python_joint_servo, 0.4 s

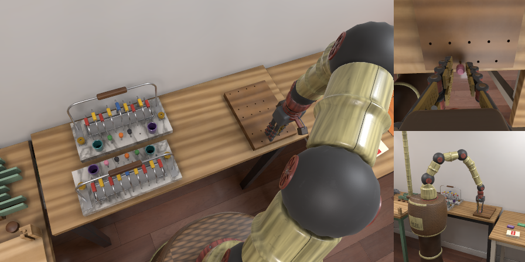R joints 43 31 43 81 0 25 -49, 441 -380 47, 0 0 -100, 12 -99 0, 24. Torso joints 412. Base. Camera 85 142 1005, 40 -22 -89, -30 -95 10
arm.servo_j([0.747, 0.539, 0.742, 1.422, -0.008, 0.434, -0.857])
arm.gripper.move(0.024)
torso.move(0.412)
base.move(0.000, 0.000, 0.000)

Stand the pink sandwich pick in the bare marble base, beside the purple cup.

arm.servo_j([0.747, 0.539, 0.742, 1.421, -0.008, 0.433, -0.856])
arm.gripper.move(0.000)
